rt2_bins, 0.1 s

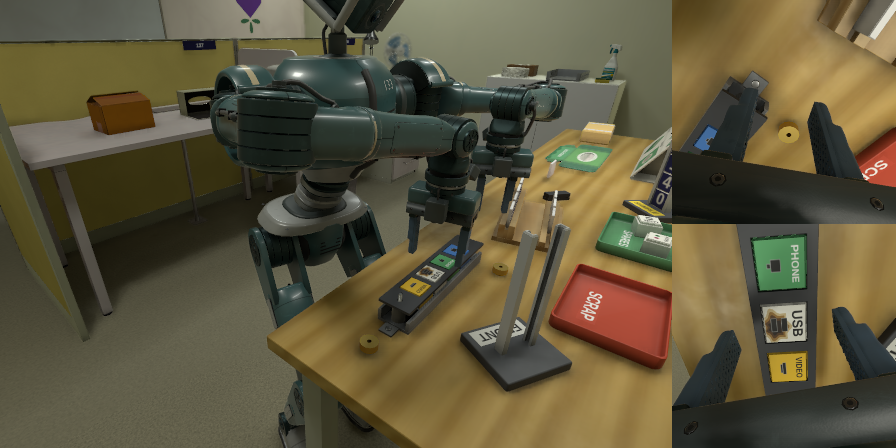R 345 5 915, 0 -1 -100, 91 42 0, 75. L 301 214 939, 0 0 -100, 75 66 0, 42. Base. Camera 740 -466 1266, -75 49 -45, 55 84 0

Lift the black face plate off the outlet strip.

0 127 132 129 128 126 119 82 124 130 129 128 128 103 158 128 128 128
